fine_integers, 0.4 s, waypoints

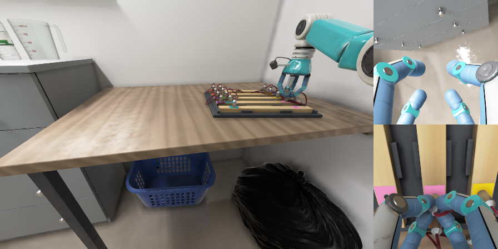R 567 -534 58, 1 0 -100, 47 -88 0, 7, tips 0 -10 122, 9 0 121, 0 10 122, -11 0 122. L 461 458 213, 51 24 -83, 37 -93 -4, 35, tips 0 25 123, 24 0 123, 0 -24 123, -23 0 123. Base. Head -14 29. Camera 166 -23 204, 85 -22 -48, -25 -97 0
56669,-53386,5798,30433,7643,74,667,0,-1023,12208,901,0,12141,0,985,12154,-1139,0,12155,46132,45796,21305,-28217,-5272,-8566,3483,0,2450,12350,2381,0,12333,0,-2373,12318,-2350,0,12317,0,0,0,-2510,4976

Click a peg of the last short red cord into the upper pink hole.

56598,-53492,5932,31430,-171,95,0,0,326,11360,-1049,0,10891,0,-915,10955,806,0,10957,46125,45800,21307,-28217,-5273,-8567,3499,0,2467,12332,2450,0,12349,0,-2392,12339,-2406,0,12363,-5,-1,1,-2508,4977
